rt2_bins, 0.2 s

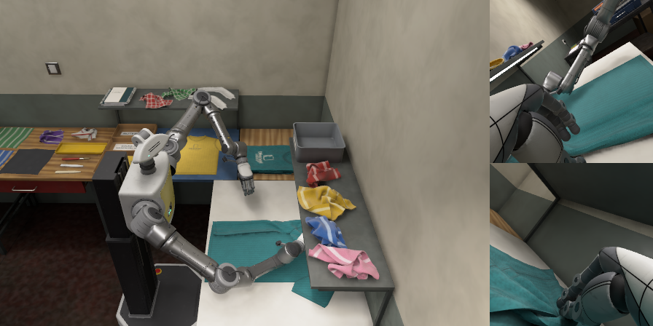R 818 -12 37, 43 44 -79, 55 56 62, 0, tips 18 46 135, 27 54 136, 7 55 136, -11 52 132. L 479 220 152, 9 -24 -97, -34 91 -26, 30, tips 15 -27 134, 25 -74 135, 7 -74 135, -11 -74 132. Base. Camera 502 -1286 1485, -1 80 -61, 100 2 0

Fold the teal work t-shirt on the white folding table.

0 129 125 125 123 132 128 254 128 128 128 128 128 128 128 128 128 128 128 128 128 128 128 128 128 128 182 128 128 128 128 128 128 128 128 128 128 128 128 128 128 128
